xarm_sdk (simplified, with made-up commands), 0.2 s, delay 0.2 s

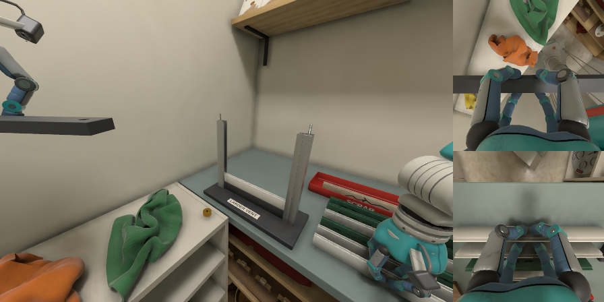R 290 -370 26, 0 1 -100, 99 -15 0, 12, tips 0 -12 122, 13 0 122, 0 13 122, -13 0 122. L 383 217 338, 0 -1 -100, 44 -90 1, 37, tips 0 25 122, 25 0 122, 0 -25 122, -24 0 122. Base. Head -12 21. Camera 167 -19 365, 91 -19 -36, -20 -98 0
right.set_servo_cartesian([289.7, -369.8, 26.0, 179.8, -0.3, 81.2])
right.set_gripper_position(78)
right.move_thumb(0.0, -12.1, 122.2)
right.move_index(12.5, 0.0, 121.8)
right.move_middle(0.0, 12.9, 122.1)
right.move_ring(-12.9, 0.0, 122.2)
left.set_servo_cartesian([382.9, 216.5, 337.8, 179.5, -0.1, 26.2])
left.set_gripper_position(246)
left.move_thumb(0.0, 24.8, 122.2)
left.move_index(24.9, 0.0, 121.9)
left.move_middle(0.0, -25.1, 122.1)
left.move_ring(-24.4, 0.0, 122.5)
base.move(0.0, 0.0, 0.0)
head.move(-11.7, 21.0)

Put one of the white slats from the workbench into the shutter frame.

right.set_servo_cartesian([289.8, -369.8, 81.2, 179.8, -0.3, 81.2])
right.set_gripper_position(0)
right.move_thumb(0.0, 6.6, 111.1)
right.move_index(-12.1, 0.0, 104.7)
right.move_middle(0.0, -13.4, 104.5)
right.move_ring(13.1, 0.0, 104.2)
left.set_servo_cartesian([382.7, 216.5, 338.5, 179.5, -0.1, 26.2])
left.set_gripper_position(146)
left.move_thumb(-1.0, 3.8, 112.1)
left.move_index(1.9, 7.0, 110.9)
left.move_middle(-7.0, -1.1, 110.1)
left.move_ring(5.6, 7.0, 105.5)
